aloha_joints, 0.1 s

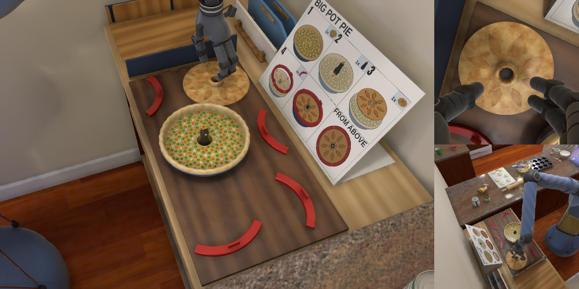R joints -49 141 25 93 -51 27 -119, 826 -480 92, 3 -1 -100, -24 -97 0, 68, tips 0 -46 177, 15 44 178, -15 44 178. Torso joints 623. Base. Camera 114 -999 819, 51 36 -78, 58 -81 0
[-0.859, 2.470, 0.434, 1.619, -0.892, 0.474, -2.083, 0.44, 0.000, -0.046, 0.177, 0.015, 0.044, 0.178, -0.015, 0.044, 0.178, 0.623, 0.000, 0.000, 0.000]

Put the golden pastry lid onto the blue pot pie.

[-0.905, 2.467, 0.486, 1.580, -0.938, 0.482, -2.104, 0.45, 0.000, -0.046, 0.177, 0.015, 0.044, 0.178, -0.015, 0.045, 0.178, 0.623, 0.000, 0.000, 0.000]
